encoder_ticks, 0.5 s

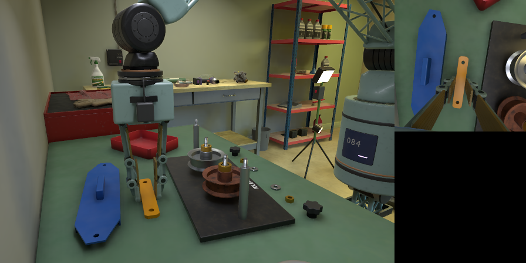R joints -2 57 75 0 48 -77, 977 39 25, 0 0 -100, -98 18 0, 33. Torso joints 160. Camera 1119 573 314, -43 -86 -28, -89 45 0
2021,2696,2903,2048,2593,1168,33,160

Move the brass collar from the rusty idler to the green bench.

2021,2687,2904,2048,2602,1173,41,160
